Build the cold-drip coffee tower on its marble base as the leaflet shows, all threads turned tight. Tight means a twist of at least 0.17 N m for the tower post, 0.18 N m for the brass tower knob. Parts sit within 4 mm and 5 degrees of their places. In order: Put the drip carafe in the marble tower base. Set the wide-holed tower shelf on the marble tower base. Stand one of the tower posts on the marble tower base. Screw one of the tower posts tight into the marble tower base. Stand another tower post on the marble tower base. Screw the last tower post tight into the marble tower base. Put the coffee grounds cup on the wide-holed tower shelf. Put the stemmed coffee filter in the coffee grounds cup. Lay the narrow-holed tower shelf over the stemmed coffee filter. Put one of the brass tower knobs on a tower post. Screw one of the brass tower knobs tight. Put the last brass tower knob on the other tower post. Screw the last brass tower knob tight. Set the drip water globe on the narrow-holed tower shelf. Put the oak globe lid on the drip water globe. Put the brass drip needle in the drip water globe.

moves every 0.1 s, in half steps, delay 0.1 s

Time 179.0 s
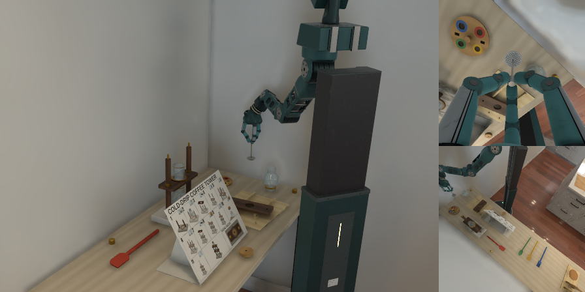C519 R548701845500600500594500467010t500487653i511507652m489507653e582643775

Rm508493495
R495494491504498503500t500508496m508493495
R484486473508496503500m508493495
R471476449513492506500m508493495
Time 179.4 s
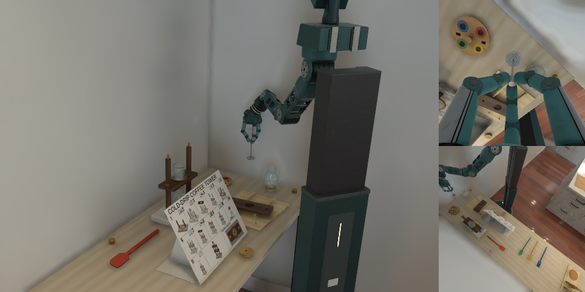C519 R547700843499600503595502468010t500487652i511507652m488507653e582646772

R458466429521488509500i495497498m508493495
R453460414524484512500m508493495
R449456409522482514500t499509496i493496496m509492494
R447454409520482513500i491495495m510491493
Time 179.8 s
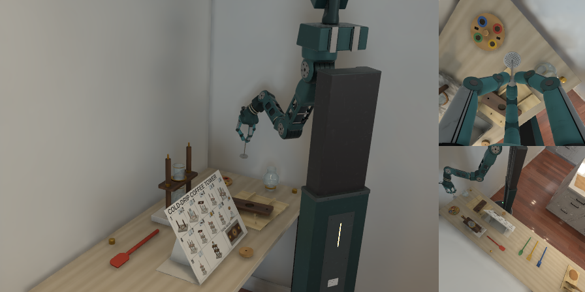C519 R538692827490598518597513479010t500488652i512507652m489507652e583658754

R447456413518480513500t499510495m511491493
R447458413515478510500m511491493
R444458415509476509500m510491493
R444456415505476507500m510491493
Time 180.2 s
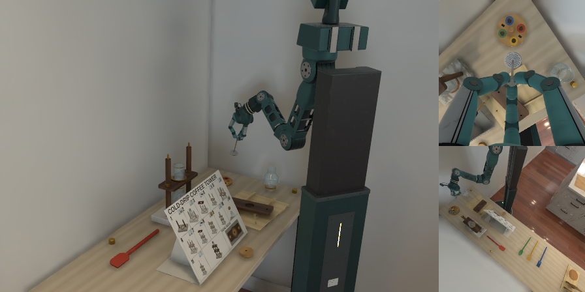C519 R526683809480594526597522496009t500488652i511507652m489506652e583663742

R444456415501476504500m510491493
R446454415500476502500m510491493
R448454415496478501500m510491494
R448452415494478499500m510491494
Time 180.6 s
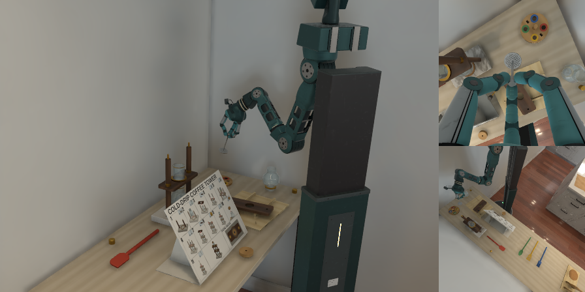C519 R515674791474594523596524512009t500488652i511507652m489507652e580663738

R446454415494476497500m510491494
R442454418494476497500m510491493
R438456420493476495500m511491493
R431458425491476493500m510491493
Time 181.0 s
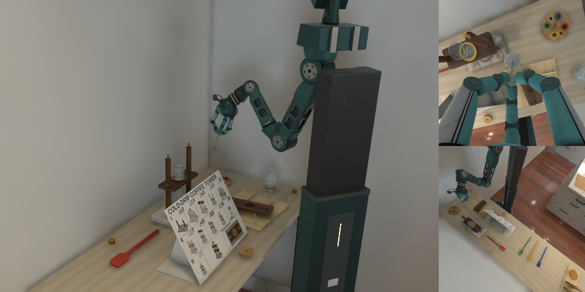C519 R503665774473595515594522527009t500488652i511507652m489507652e570661740

R422466429492476489500m510491494
R412474440492478485500m510491494
R402486453491478482500m510491494
R396498466491480480500m510491494
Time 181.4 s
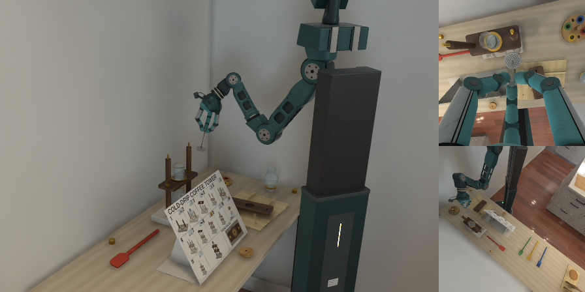C519 R486659761482598506590514541009t500488652i511507652m489507652e553652742

R394512478491482478500m511491493
R405522489493486481500m511491493
R424534496494490485500m511491493
R447538502496492489500m510491493
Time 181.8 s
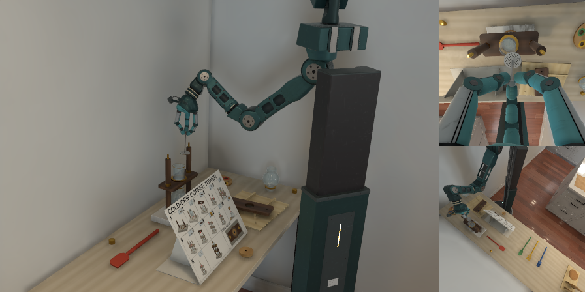C519 R467664757497600499586504550009t500488652i511507652m489507652e537638743

R469536503m510491494
R487526504m510491494
R498514502500500502500m510491494
Rm511490493
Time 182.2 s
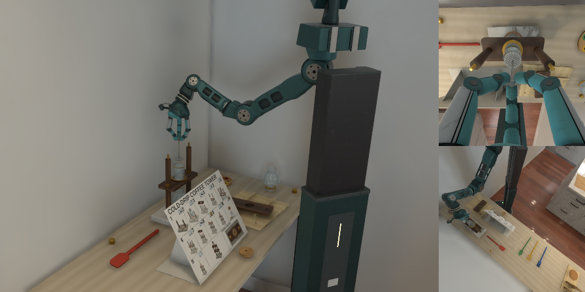C519 R462669757499600497585502552009t500488652i511507652m489507652e535635743

Rt499507497i495497498m508493495
R500500502m507493496
Rm508492496
Rt499508496m508492495
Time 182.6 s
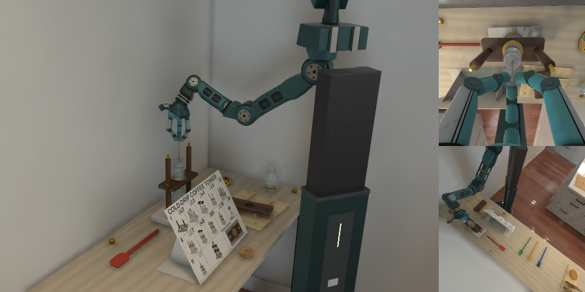C519 R462669757499600497585502552010t500487653i512507652m488507653e535635743

R500502498502500500500t499508496m508492495
R503510496504500501500t499508496m508492494
R503518494504500501500t499508496i494497497m508492494
R501522496t499508496m509492494
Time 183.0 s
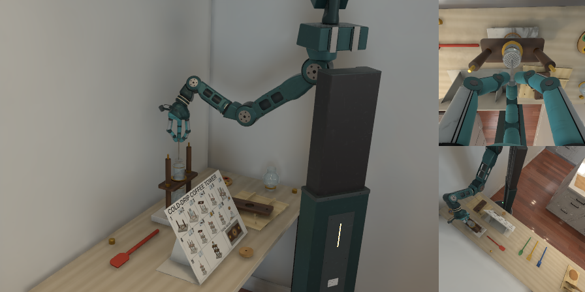C519 R463671757498600499585502552010t500488653i512507652m489507652e536637742

R500518500t499508496m509492495
R500510502i493496496m509492494
Rt499509496m509491494
Rt499509496m509491494
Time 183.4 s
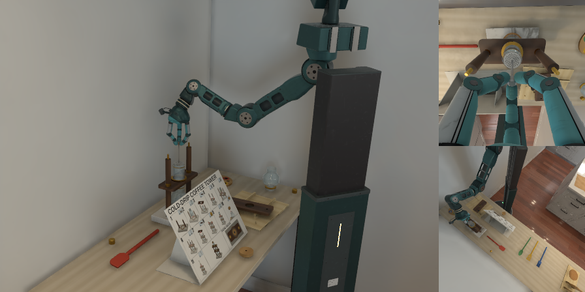C519 R462674757499600500585501552009t500488652i511507652m489507652e536637742

Rt499509496m509491494
Rt499509496m509491494
Rt499509496m509491494
R500502500t499509496m509491494
R500506498t499509496m509491494
R501510496t499509496m509491494
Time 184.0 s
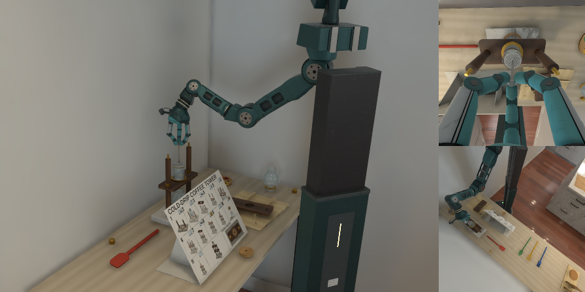C519 R462674757499600500585502552009t500488653i511507652m489507652e536638742

R500510498t499509496m509491494
R500510500t499509496m509491494
R500510500m509491494
R502508500m509491494
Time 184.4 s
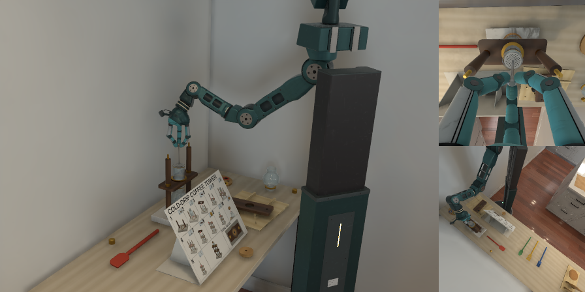C519 R462676756498600500585502552009t500488653i511507652m489507652e537638742

Rt499509495m509491494
Rt499509495m509491494
R500500500t499508496m509491494
Rt499508496m509491494
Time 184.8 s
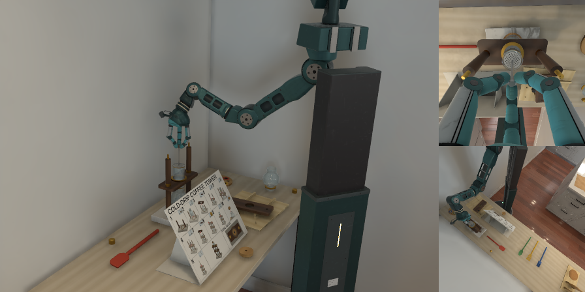C519 R463677756498600500585502552009t500488652i511507652m489507652e537639742

R500508500t499508496m509491494
R500524500t499509496m509491494
R500542500t499509496m509491494
R500548500t499509496m509491494
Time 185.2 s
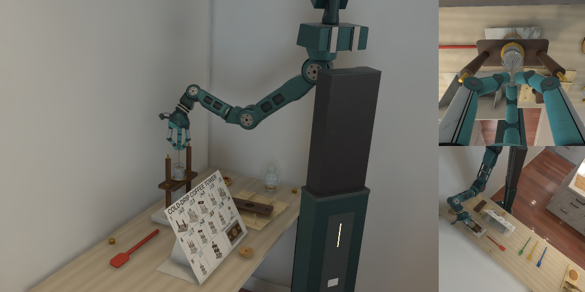C519 R462682756499600500585501552009t500488653i511507652m489507652e538639741

R500550500t499509496m509491494
R500550500t499509496m509491494
R500548500t499509496m509491494
R500542500t499509496m509491494
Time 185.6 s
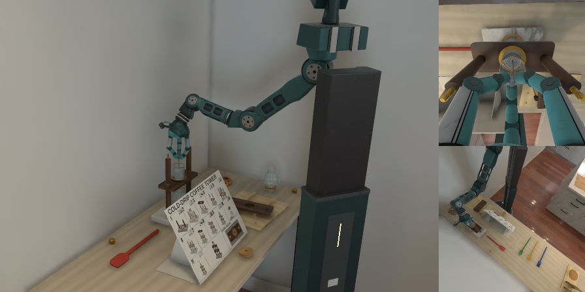C519 R462692756499600500585501552009t500488653i511507652m489507652e539641741

R502534500t499509496m509491494
R502524500t499509496m509491494
R500514500t499509496m509491494
Rt499509496m509491494
